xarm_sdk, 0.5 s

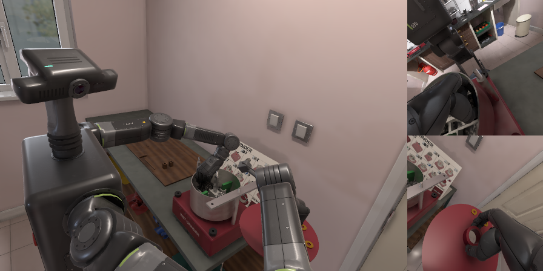R 426 -326 341, 0 0 -100, 100 1 0, 41, tips 15 17 125, 24 73 126, 6 74 125, -10 43 56, -22 42 51. L 499 102 186, 6 15 -99, 100 4 6, 15, tips 14 -26 124, 15 -67 125, 6 -45 63, -10 -43 56, -22 -42 51. Base. Camera -45 -549 812, 56 71 -43, 80 -59 8
right.set_servo_cartesian([425.6, -326.0, 341.5, -179.8, 0.2, 90.4])
right.set_gripper_position(365)
right.move_thumb(15.2, 17.2, 124.5)
right.move_index(24.1, 72.9, 125.6)
right.move_middle(6.2, 74.1, 125.4)
right.move_ring(-10.4, 43.0, 56.1)
right.move_little(-22.0, 42.0, 50.5)
left.set_servo_cartesian([498.5, 102.1, 185.8, 176.4, -8.7, 92.7])
left.set_gripper_position(136)
left.move_thumb(14.1, -25.7, 123.9)
left.move_index(14.7, -67.4, 124.7)
left.move_middle(6.4, -44.8, 62.7)
left.move_ring(-9.9, -43.1, 56.1)
left.move_little(-21.9, -41.9, 50.6)
base.move(0.0, 0.0, 0.0)

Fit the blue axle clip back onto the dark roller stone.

right.set_servo_cartesian([425.2, -325.9, 342.3, -179.9, 0.2, 90.4])
right.set_gripper_position(233)
right.move_thumb(17.3, 47.2, 116.6)
right.move_index(22.1, 57.9, 122.3)
right.move_middle(5.8, 59.0, 120.4)
right.move_ring(-10.6, 43.2, 56.1)
right.move_little(-21.5, 42.1, 50.3)
left.set_servo_cartesian([498.2, 102.6, 190.8, 176.2, -8.7, 92.8])
left.set_gripper_position(0)
left.move_thumb(19.8, -64.8, 106.8)
left.move_index(22.3, -30.1, 107.1)
left.move_ring(-10.0, -43.3, 56.1)
left.move_little(-21.5, -41.9, 50.5)
base.move(0.0, 0.2, 0.0)
